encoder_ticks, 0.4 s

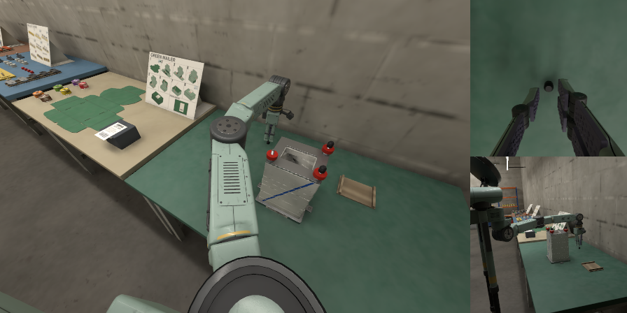R joints -28 95 93 48 85 91 70, 910 46 51, 0 0 -100, -100 0 0, 26. Torso joints 600. Base. Camera 234 23 572, 67 20 -71, 28 -96 0
1729,3124,3101,2599,3015,3083,2841,26,600,0,0,2048

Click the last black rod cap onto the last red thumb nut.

1729,3119,3103,2598,3017,3078,2842,26,600,0,0,2048
